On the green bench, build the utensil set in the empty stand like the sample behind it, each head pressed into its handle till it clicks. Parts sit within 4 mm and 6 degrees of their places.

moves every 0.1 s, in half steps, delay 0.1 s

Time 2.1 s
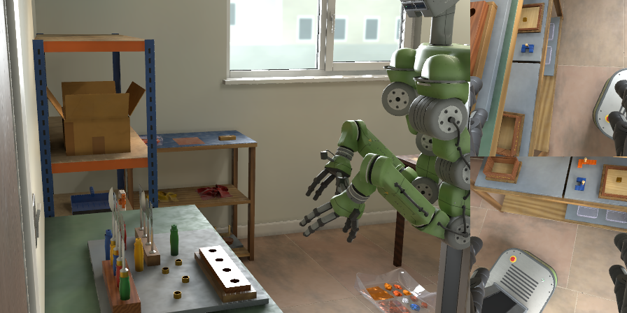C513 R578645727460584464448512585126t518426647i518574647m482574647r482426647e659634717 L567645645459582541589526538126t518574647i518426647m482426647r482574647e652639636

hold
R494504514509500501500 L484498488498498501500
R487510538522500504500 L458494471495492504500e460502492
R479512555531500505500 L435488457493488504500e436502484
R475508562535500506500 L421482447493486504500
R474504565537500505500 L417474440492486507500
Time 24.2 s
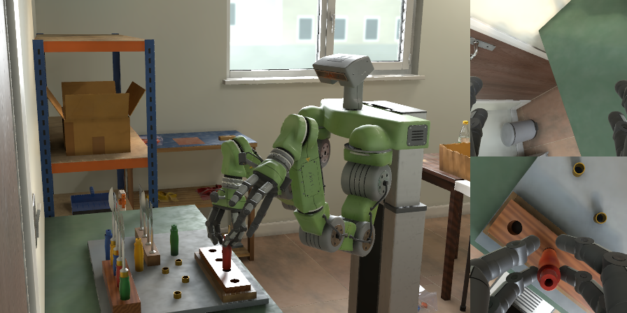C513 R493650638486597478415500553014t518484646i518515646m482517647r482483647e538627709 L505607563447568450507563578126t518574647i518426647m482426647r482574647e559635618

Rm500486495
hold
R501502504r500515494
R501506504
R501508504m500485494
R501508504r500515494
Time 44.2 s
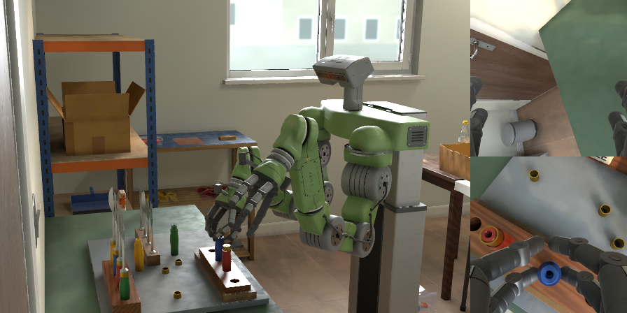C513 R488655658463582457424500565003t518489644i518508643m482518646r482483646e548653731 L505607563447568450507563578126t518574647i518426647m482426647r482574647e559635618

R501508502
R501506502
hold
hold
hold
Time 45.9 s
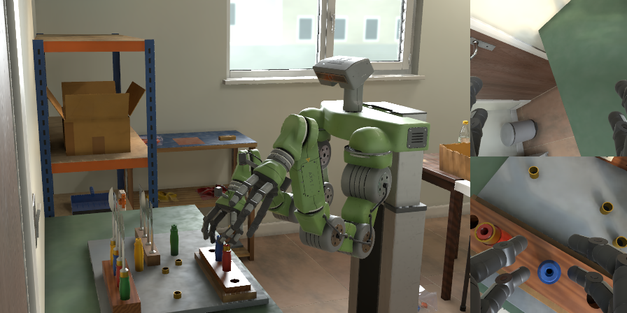C513 R488657658463582457424500565039t518472646i518527646m482528646r482472647e548655731 L505608563447568450507562578126t518574647i518426647m482426647r482574647e559635618

hold
hold
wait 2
R504490505t500499500i500502500m500502500r500499499
R510470512
R509460516498502501500t500499500r500499500
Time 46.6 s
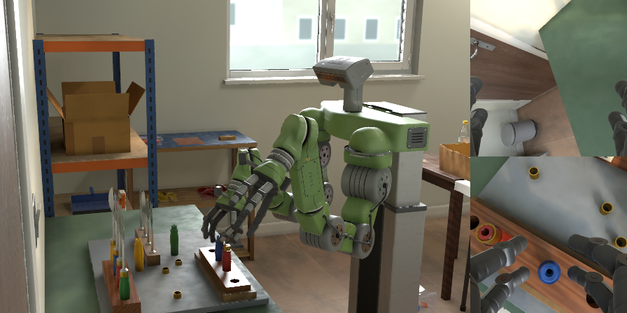C513 R488655658463582457424500565040t518471646i518528646m482528646r482472647e548653731 L505607563447568450507563578126t518574647i518426647m482426647r482574647e559635618

R504462520497506503500
R486468529494512506500
R461470543489520512500
R441476558488528514500
R431486569488530514500
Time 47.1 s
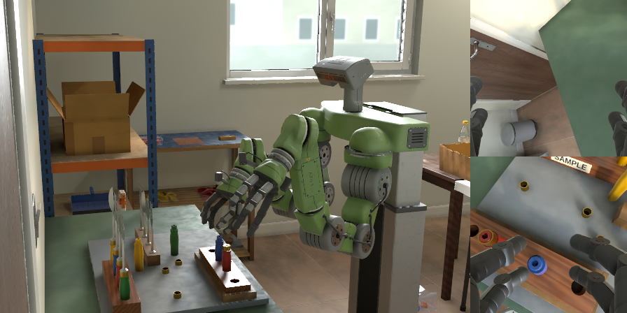C513 R485647664455578456430500571042t518471646i518529646m482530646r482470647e548653733 L505607563447568450507563578126t518574647i518426647m482426647r482574647e559635618

R427500575488528514500
R427516575490526514500
R424524572491522513500
R421526568493520513500
R429528553497516509500
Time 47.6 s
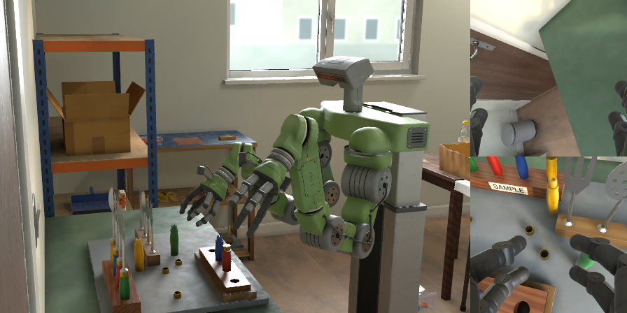C513 R463648685436567463450501587042t518471646i518529646m482530646r482471647e547662741 L505607563447568450507563578126t518574647i518426647m482426647r482574647e559635618

R445534534498510507500
R465536515499506504500
R483534505
R494526500
R498518501
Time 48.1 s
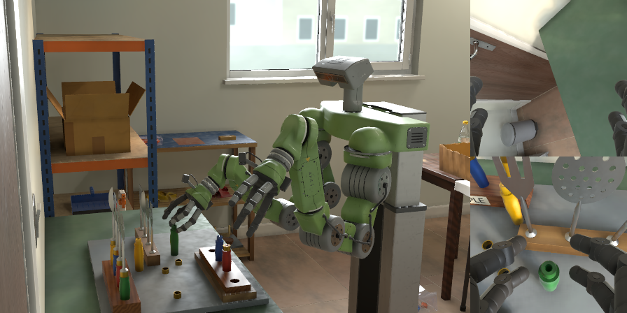C513 R451656691430564466457500590042t518471646i518529646m482530646r482471647e546666743 L505607563447568450507563578126t518574647i518426647m482426647r482574647e559635618

R500508500
R500504500
R501502502
Re479534488
R503500501
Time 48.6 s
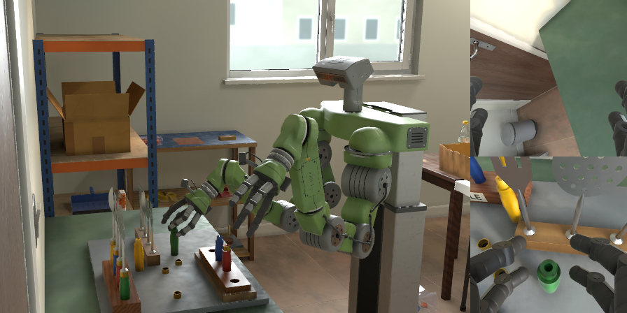C513 R451659691430563466457500590042t518471646i518529646m482530646r482471647e546668743 L505607563447568450507563578126t518574647i518426647m482426647r482574647e559635618

Re482528489
Re484524490
hold
hold
hold
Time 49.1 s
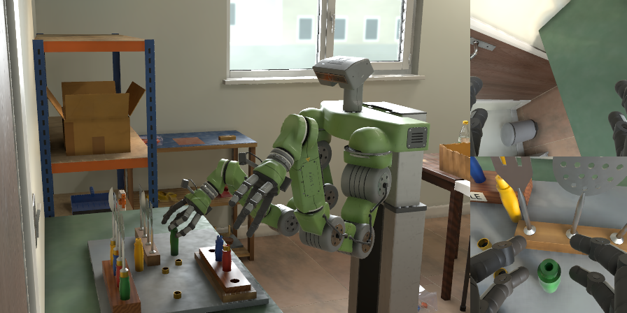C513 R451660690430563466457500590042t518471646i518529646m482530646r482471647e544671742 L505607563447568450507563578126t518574647i518426647m482426647r482574647e559635618

hold
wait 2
R499496503
hold
R501498504
hold
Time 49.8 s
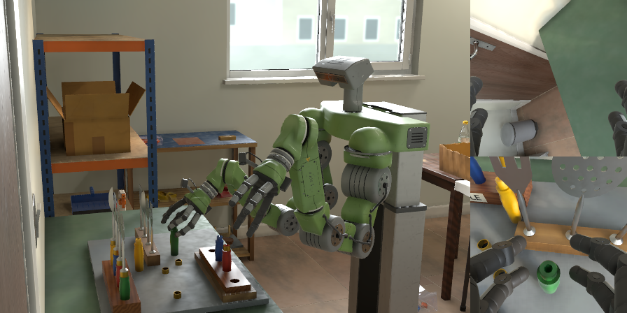C513 R451659690430563466457500590042t518471646i518529646m482530646r482471647e544670742 L505607563447568450507563578126t518574647i518426647m482426647r482574647e559635618

Rt500502500i500498500m500498500r500503500
R503500501r500503499
Rt500505499i500492499m500493499r500508498
R503500503t500504500i500496500m500496500r500504500
R503500503t500508500i500492500m500492500r500508500
Rt500505501i500497501m500496501r500502501
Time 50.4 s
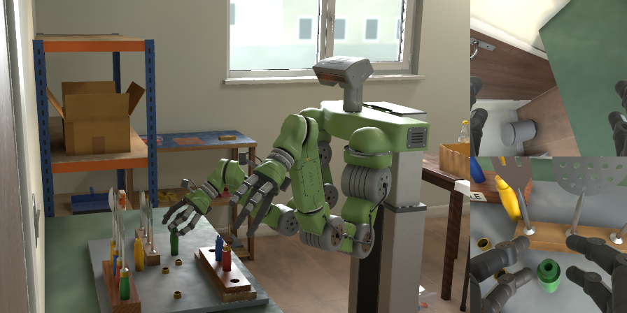C513 R451659691430563466457500590033t518475646i518524646m482525646r482476646e544670742 L505607563447568450507563578126t518574647i518426647m482426647r482574647e559635618

Rt500503499i500494499m500494499r500505499
Rt500501500i500499500m500499500r500501500
Rt500505500i500495500m500496500r500504500
Rt500503501r500503501
Rt500504500m500496500r500504500
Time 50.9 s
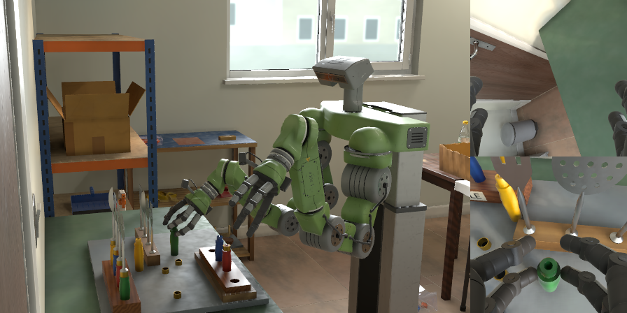C513 R451660691430563466457500590022t518481646i518519646m482520646r482481646e545671742 L505607563447568450507563578126t518574647i518426647m482426647r482574647e559635618

Rt500501499i500498499m500498499r500502499
R503496501t500504498i500494497m500493497r500507497
R505486494t500506497i500490495m500488495r500511495
R510472484i500491497m500489496r500511496
R522462462i500495498
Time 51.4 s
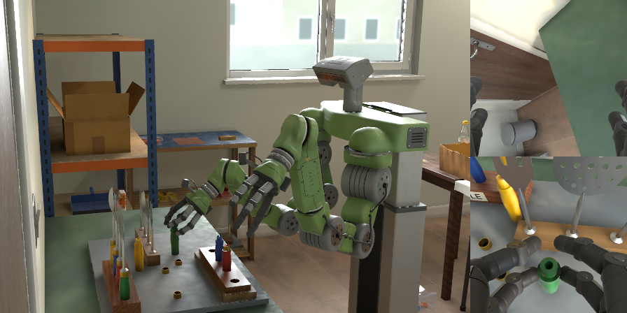C513 R451658690430563466457500590008t518487645i518511644m482517646r482483646e544670741 L505607563447568450507563578126t518574647i518426647m482426647r482574647e559635618

R533456437500498500500i500498500
R541454422498494501500
R544456417498492501500
R545460415500488500500
R546462412500484500500
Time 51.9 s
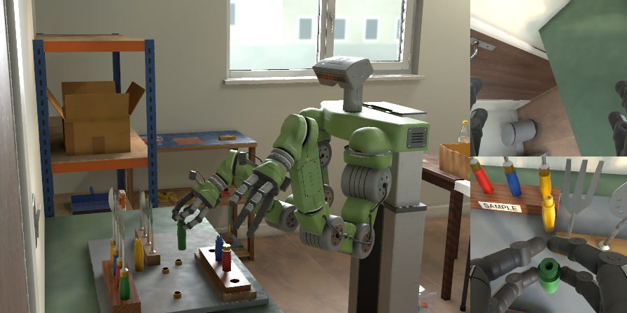C513 R460648673431563464454500589000t518490643i518506643m482517646r482483646e542663732 L505607563447568450507563578126t518574647i518426647m482426647r482574647e559635618

R546468412500480500500
R547472414498474501500
R548476418498468501500
R548482425500466500500
R544488434500464500500
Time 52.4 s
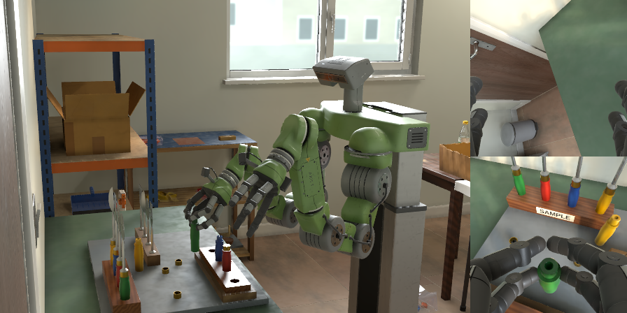C513 R472640649440563451437500578000t518490643i518506643m482517646r482483646e542656722 L505607563447568450507563578126t518574647i518426647m482426647r482574647e559635618

R541492443497464499500
R541496450497462499500
R540500454498462501500
R544504459498464501500
R546508465500464500500
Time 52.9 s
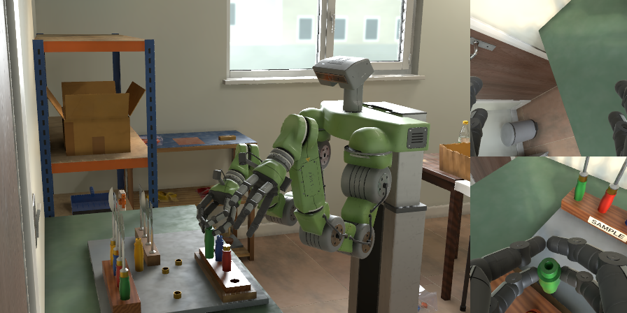C513 R483638632459563434415500553000t518490643i518506643m482517646r482483646e541653718 L505607563447568450507563578126t518574647i518426647m482426647r482574647e559635618

R547514469500464500500
R548518473499464498500
R549526476499468498500
R545528482498472501500
R531526491498480501500
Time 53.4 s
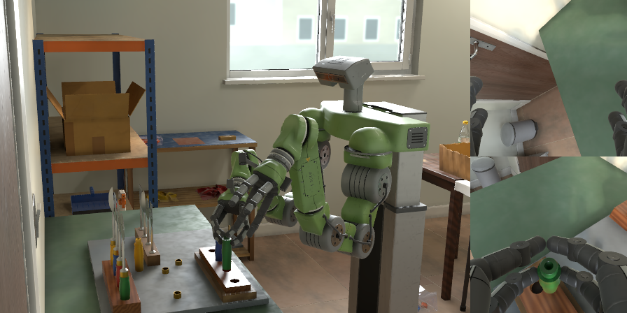C513 R496643623482563425403500524000t518490643i518506643m482517646r482483646e541654718 L505607563447568450507563578126t518574647i518426647m482426647r482574647e559635618

R516520497500490500500
R505512503
R501506504
hold
hold
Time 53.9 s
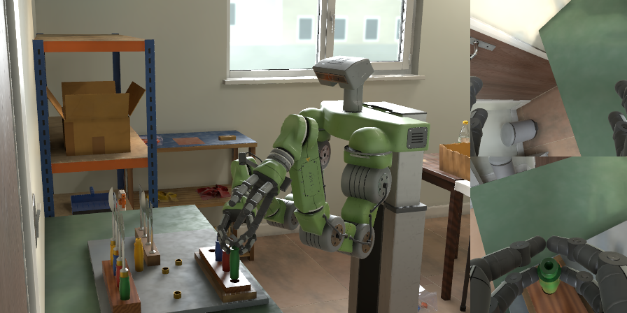C513 R500648621488563423401500515000t518490643i518506643m482517646r482483646e542657719 L505607563447568450507563578126t518574647i518426647m482426647r482574647e559635618

hold
R503500501
R504504501
R505508503
R503510503
R503510503
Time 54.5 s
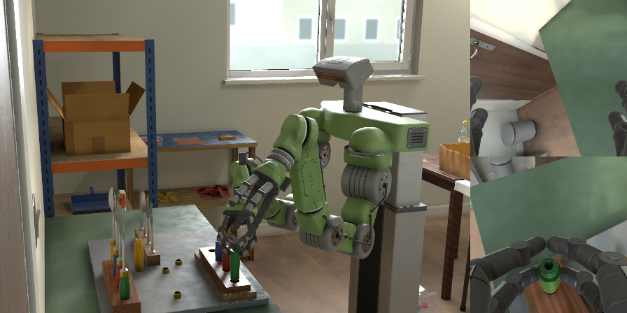C513 R501649621488563423401500515000t518490643i518506643m482517646r482483646e542658719 L505607563447568450507563578126t518574647i518426647m482426647r482574647e559635618

R501510502
R501510502
R501510502
R501510504
R501508504
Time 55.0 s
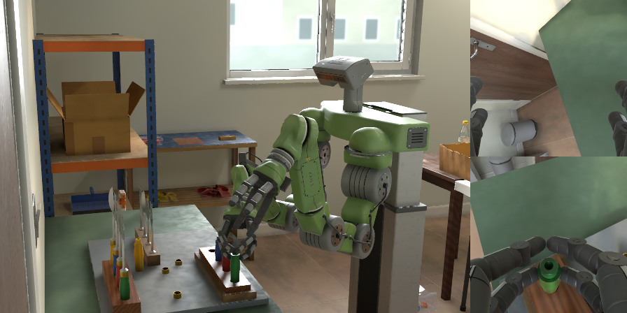C513 R501653621488563423401500515000t518490643i518506643m482517646r482483646e543660720 L505607563447568450507563578126t518574647i518426647m482426647r482574647e559635618

R501508504
R503508501
R503510501
R501510502
R501506504
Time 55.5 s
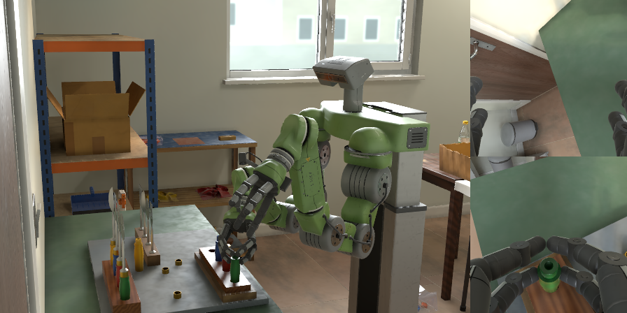C513 R501655621488563423401500515000t518490643i518506643m482517646r482483646e544661721 L505607563447568450507563578126t518574647i518426647m482426647r482574647e559635618

R501502504
hold
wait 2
Rt500499500i500502500m500491497r500508497
Rt500492502i500510502m500499499r500501499
R503496501t500485503i500518504m500508501r500492501
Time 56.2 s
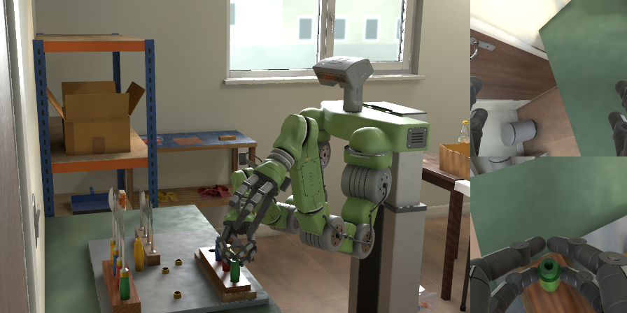C513 R501657621488563423401500515001t518489643i518507643m482517646r482483646e544662721 L505607563447568450507563578126t518574647i518426647m482426647r482574647e559635618

Rt500484503i500519504m500511501r500489501
Ri500514502m500511501r500489501
Rm500506501r500494501
Rm500502500r500498500
hold
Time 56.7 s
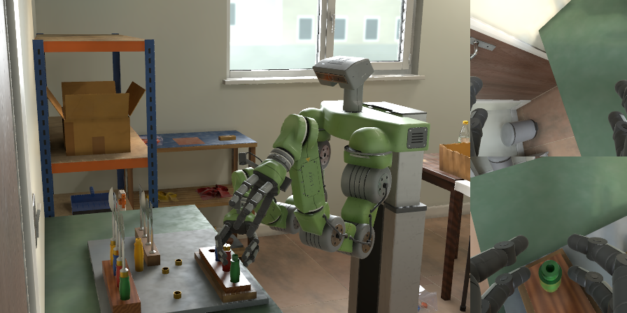C513 R501656621488563423401500515039t518472647i518528646m482529647r482472647e544661721 L505607563447568450507563578126t518574647i518426647m482426647r482574647e559635618

hold
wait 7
R502486508
R502468514
R499458517
R490460516
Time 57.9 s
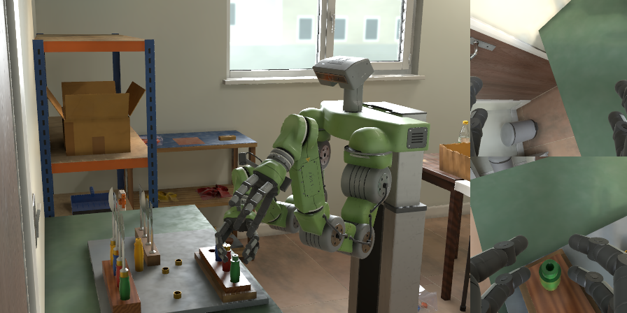C513 R501652623488563423401500515039t518472647i518528646m482528647r482472646e543659721 L505607563447568450507563578126t518574647i518426647m482426647r482574647e559635618

R467466508502506499500
R435472501502516499500
R416484492504526499500t500503500i500497500m500497500r500503500
R414506487506532498500t500506498i500492498m500492498r500508498
R424528484506536498500t500502500i500498500m500497500r500503500
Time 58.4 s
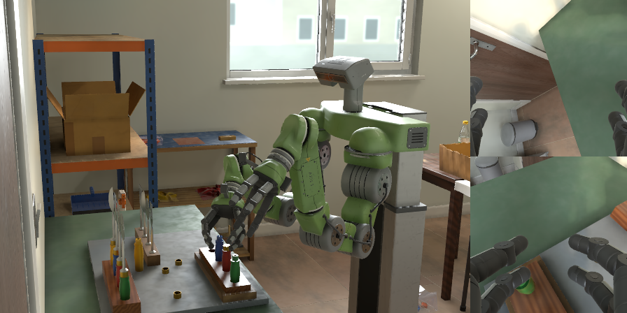C513 R486646623479565427404500528037t518474647i518527646m482527646r482473646e536652716 L505607563447568450507563578126t518574647i518426647m482426647r482574647e559635618

R436544482504538499500t500499500i500501500m500501500r500499500
R442550482504538499500t500497501
R443548484506538498500i500502501
R445554485506538498500
R451568484504538499500
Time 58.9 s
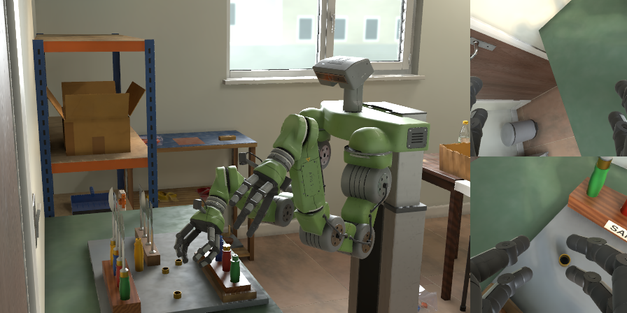C513 R468658618459570441418501558036t518474647i518526646m482526646r482474646e534651709 L505607563447568450507563578126t518574647i518426647m482426647r482574647e559635618

R464574486504534499500
R480564489502526499500
R491548492500516500500
R497532497
R498516501
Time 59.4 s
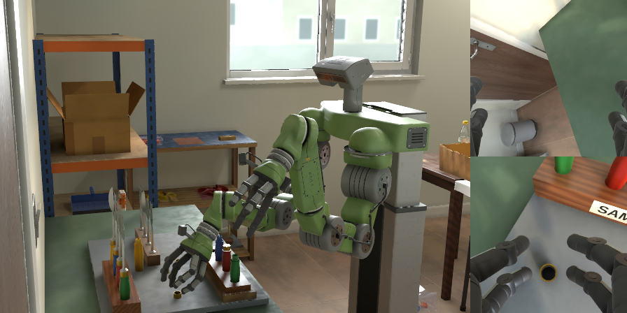C513 R460674615448572454434500575036t518474647i518526647m482526646r482474646e534653705 L505607563447568450507563578126t518574647i518426647m482426647r482574647e559635618

R501510502
hold
hold
hold
R503498501t500502500i500497499m500498500r500502500
Rt500506499i500491498m500493499r500507499
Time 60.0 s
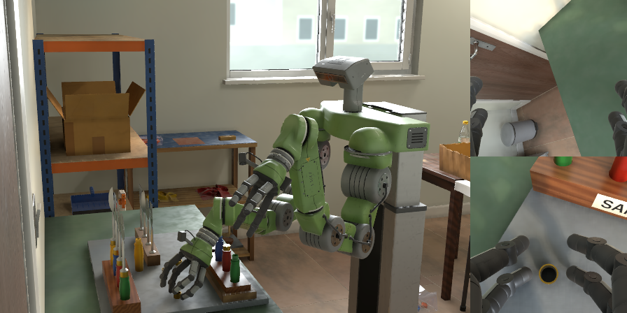C513 R460676615448572454434500575036t518474647i518526647m482526646r482474646e534654706 L505607563447568450507563578126t518574647i518426647m482426647r482574647e559635618

Rt500505500i500495500m500496500r500504500
Rt500505500i500496500m500492500r500508500
Rt500504501i500497501m500497501r500503501
Rt500504500i500496500m500496500r500504500
Rt500504500i500496500m500496500r500504500
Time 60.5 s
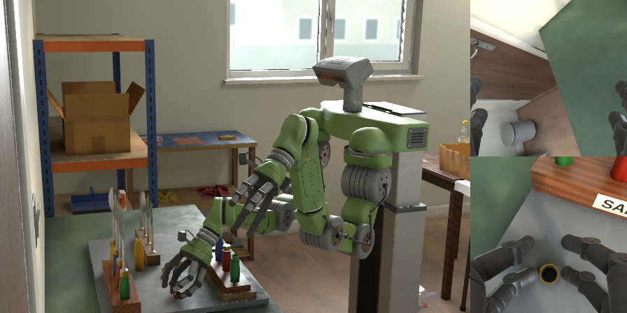C513 R460676615448572454434500575023t518480647i518520646m482519646r482481646e534654706 L505607563447568450507563578126t518574647i518426647m482426647r482574647e559635618

Rt500503499i500497499m500496499r500504499
Rt500506498i500493498m500492498r500508498
R503494503t500508497i500489496m500488496r500512496
R509468503500494500500m500488496
R518438505500488500500r500511496e496484499
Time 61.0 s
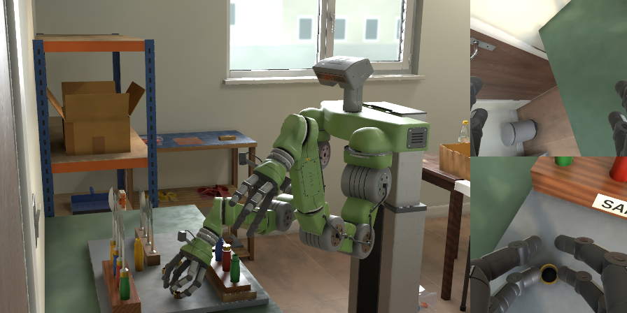C513 R460676615448572454434500575008t518488645i518512645m482516646r482484646e534653706 L505607563447568450507563578126t518574647i518426647m482426647r482574647e559635618

R537416505500480500500t500494503i500507504m500499501r500501501e500482500
R559412507500474500500
R575416506500470500500i500508503
R583426506500470500500
R591442512502472499500m500497499r500503499
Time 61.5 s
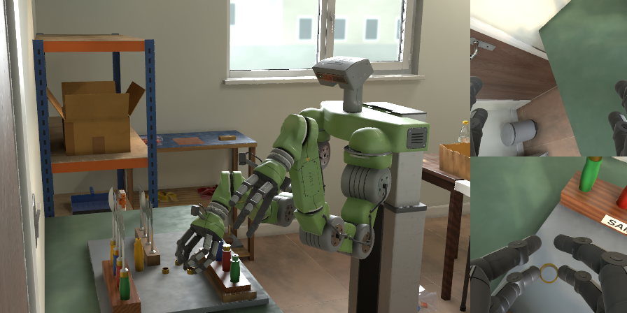C513 R472656615457571445421500561013t518485647i518514647m482517648r482483648e536649707 L505607563447568450507563578126t518574647i518426647m482426647r482574647e559635618

R598456520501474497500
R594468527501478497500r500504499
R580476528500484500500m500496498r500504498
R555488521500490500500
R531500511r500504498
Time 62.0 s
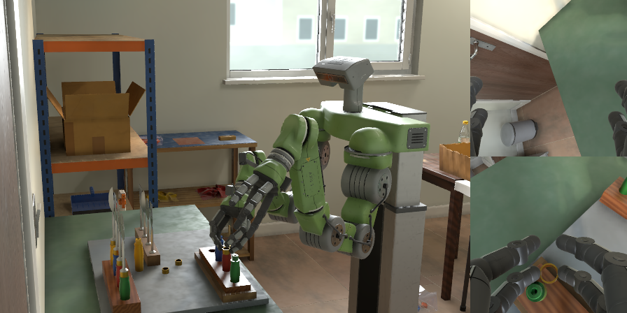C513 R496645620469571437410500543014t518485647i518515646m482517647r482483647e544649712 L505607563447568450507563578126t518574647i518426647m482426647r482574647e559635618

R513506507501498497500m500496499r500505498
R503506503
R501504502m500495499
hold
hold
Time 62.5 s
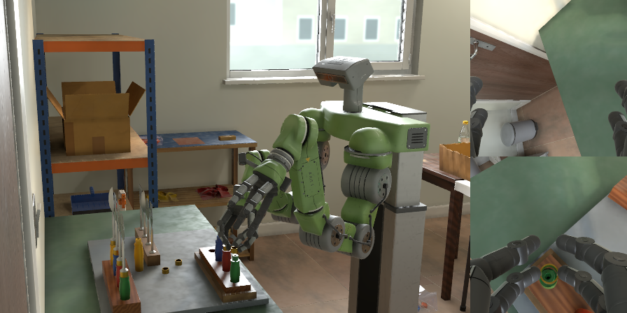C513 R500646621471572437409500541015t518485647i518515646m482517647r482484647e545650713 L505607563447568450507563578126t518574647i518426647m482426647r482574647e559635618

Rr500506498
Rm500494498
R503502503
R503506503
R503508503
R503508503m500493498
